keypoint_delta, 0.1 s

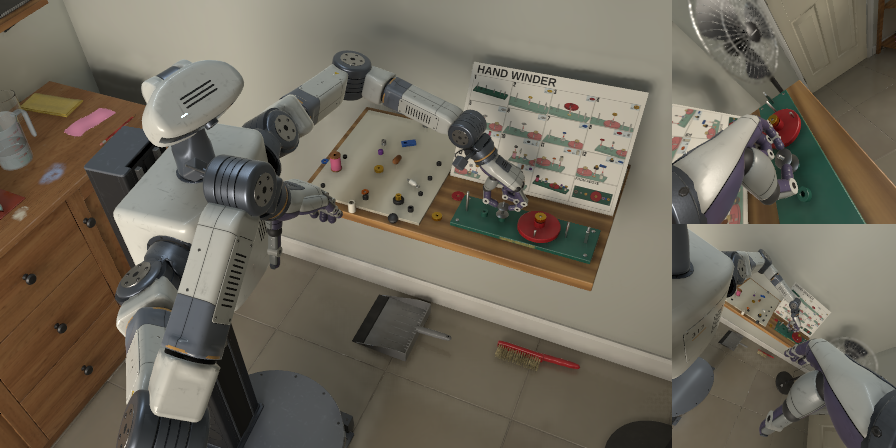R -127 728 722, -1 100 0, 53 0 85, 96, tips 15 -12 123, 21 106 124, 4 106 125, -13 107 122, -28 104 102. L 306 1135 1173, 0 100 -10, -89 4 46, 13, tips 17 -26 106, 17 -65 108, 6 -44 67, -10 -42 60, -22 -41 54. Base. Camera 1186, -6 70 71, 100 9 0

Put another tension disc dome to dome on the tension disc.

R500500500t500500500 L500507500504500498496500502t500499499i501502499m500500500r500500500l500500500 B500500500
